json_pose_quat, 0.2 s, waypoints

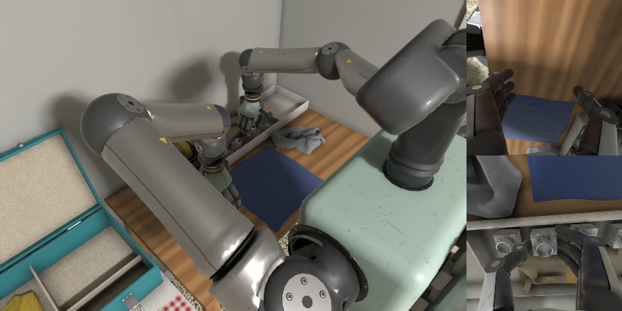R 676 -341 50, -1 0 -100, -2 100 0, 35, tips 0 -27 145, 23 26 147, 0 26 147, -23 24 146. L 472 28 114, -1 0 -100, 100 9 -1, 99, tips 0 59 145, 23 -57 147, 0 -57 147, -23 -58 147. Base. Camera -14 406 886, 53 -49 -69, -70 -72 -3
{"right": {"position": [0.676, -0.341, 0.050], "rotation": [0.003, 0.009, -1.000, 0.001], "gripper": 0.035, "thumb": [0.000, -0.027, 0.145], "index": [0.023, 0.026, 0.147], "middle": [0.000, 0.026, 0.147], "ring": [-0.023, 0.024, 0.146]}, "left": {"position": [0.472, 0.028, 0.114], "rotation": [0.004, -0.673, -0.740, 0.000], "gripper": 0.099, "thumb": [0.000, 0.059, 0.145], "index": [0.023, -0.057, 0.147], "middle": [0.000, -0.057, 0.147], "ring": [-0.023, -0.058, 0.147]}, "base": [0.000, 0.000, 0.000]}

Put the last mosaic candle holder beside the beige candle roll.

{"right": {"position": [0.676, -0.341, 0.041], "gripper": 0.020, "thumb": [0.000, -0.015, 0.141], "index": [0.023, 0.019, 0.145], "middle": [0.000, 0.019, 0.145], "ring": [-0.023, 0.019, 0.145]}, "left": {"index": [0.023, -0.058, 0.147], "middle": [0.000, -0.058, 0.147], "ring": [-0.023, -0.058, 0.146]}}
